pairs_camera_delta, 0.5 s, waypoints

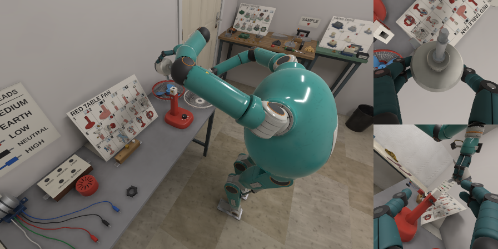R 79 -287 1085, -47 39 -79, -43 -89 -18, 89, tips 0 -54 146, 12 53 147, -12 53 147. L -110 -303 899, -77 41 49, -62 -25 -75, 74, tips 0 48 146, 12 -44 146, -12 -44 146. Base. Camera 796, 2 -70 -71

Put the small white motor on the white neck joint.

R: position x=+1 y=+0 z=+0 grip=+1 thumb thumb_x=+0 thumb_y=+0 thumb_z=+0 index index_x=+0 index_y=+0 index_z=+0 middle middle_x=+0 middle_y=+0 middle_z=+0 | L: position x=+39 y=+11 z=+19 rotation rx=+11.1 ry=-19.6 rz=-2.0 grip=-15 thumb thumb_x=+0 thumb_y=-30 thumb_z=-5 index index_x=+0 index_y=+24 index_z=-4 middle middle_x=+0 middle_y=+25 middle_z=-4 | base forward=+0 left=+0 turn_left=+0.0
